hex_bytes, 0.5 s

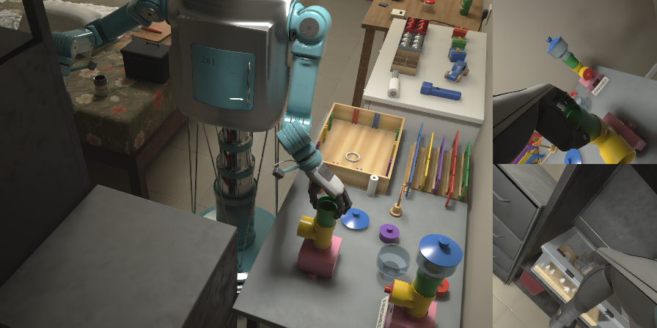R -536 840 1184, 0 100 0, -31 0 -95, 96, tips 15 -12 123, 21 106 124, 4 106 125. L 224 901 888, 7 100 3, -87 4 49, 43, tips 14 -17 124, 23 -75 125, 3 -76 125. Base. Camera 1112, 1 64 76, 100 -2 0

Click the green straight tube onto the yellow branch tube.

80080080080080080000080080080080080080080080080081080B9198137F47FFB4F800800800800800800800800800800800800
